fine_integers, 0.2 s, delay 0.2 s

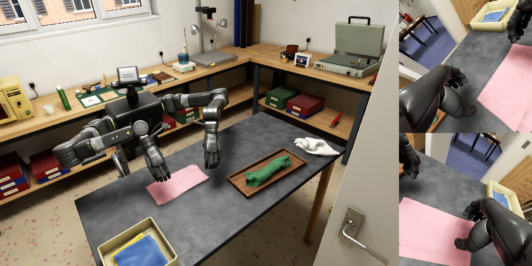R 517 -84 109, 1 16 -99, 98 -20 -2, 56, tips 15 11 124, 21 82 125, 4 82 125, -13 83 122, -27 85 109. L 584 103 109, -10 -12 -99, -85 52 2, 56, tips 15 -11 125, 21 -82 126, 4 -82 125, -13 -83 122, -27 -84 109. Base. Camera 1288 -392 823, -70 47 -54, 59 80 -8
51692,-8432,10911,-23417,-19023,-1703,5609,1467,1118,12426,2132,8223,12531,394,8232,12549,-1251,8266,12172,-2749,8470,10939,58416,10302,10896,14672,-26109,843,5608,1521,-1113,12462,2082,-8230,12560,386,-8212,12523,-1266,-8263,12184,-2723,-8440,10948,0,0,0

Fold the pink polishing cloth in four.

49438,-7977,10870,-24575,-17741,-2567,5602,1471,1106,12426,2128,8180,12525,399,8189,12547,-1247,8287,12173,-2754,8486,10935,58873,7793,10862,10994,-27541,1273,5618,1526,-1100,12462,2079,-8251,12561,389,-8219,12519,-1262,-8239,12182,-2714,-8447,10947,3,0,3
